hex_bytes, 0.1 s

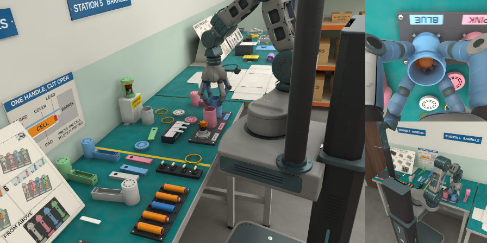R 99 509 1191, 0 100 0, -92 0 -40, 48, tips 0 -34 156, 34 0 156, 0 33 156, -33 0 156. Base. Camera 592, -4 45 89, 100 8 0

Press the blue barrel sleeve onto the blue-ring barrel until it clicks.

8047FE84B800800800CC2800800800800800800800800800800800800800800800
